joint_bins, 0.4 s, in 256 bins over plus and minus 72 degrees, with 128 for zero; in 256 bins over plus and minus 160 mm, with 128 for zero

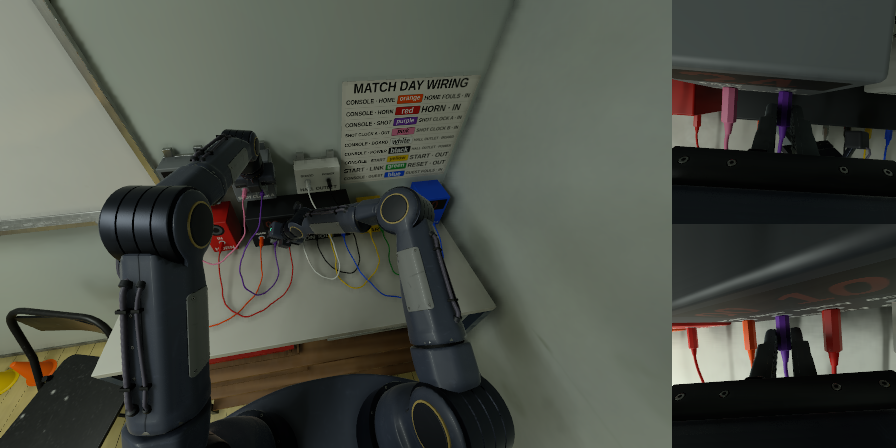R joints -7 69 24 73 -56 19 63, 637 110 56, 42 48 -77, 1 -85 -53, 13. L joints -28 49 -29 59 -2 55 9, 682 121 247, 41 0 -91, 0 -100 0, 13. Torso joints 572. Base. Camera 53 -12 727, 68 -11 -72, -16 -99 0

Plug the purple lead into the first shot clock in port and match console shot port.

129 128 129 128 128 129 127 64 128 127 128 129 128 127 128 64 128 128 128 128
